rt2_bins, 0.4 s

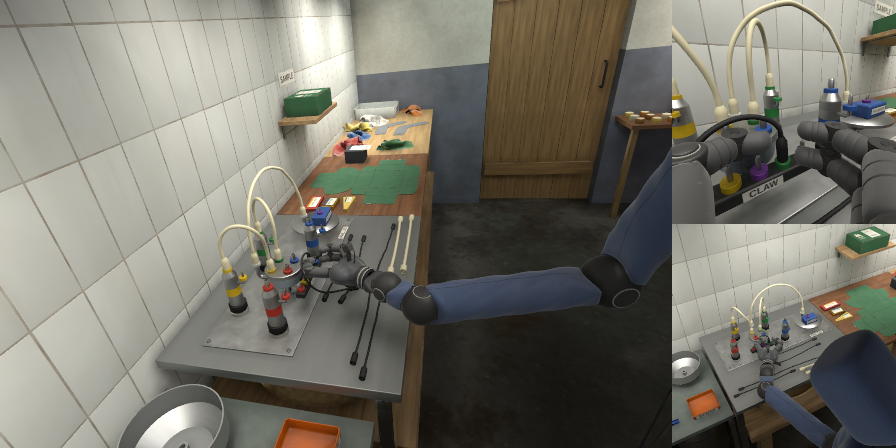R 879 -630 119, 61 -79 -3, -79 -61 -11, 25, tips 0 -24 159, 15 23 160, -15 23 160. Base. Camera 883 288 701, -8 -88 -47, -98 15 -12

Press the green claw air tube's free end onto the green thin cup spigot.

0 115 141 129 136 163 145 212 128 128 128 128 129 128 128 129 128 128 128 128
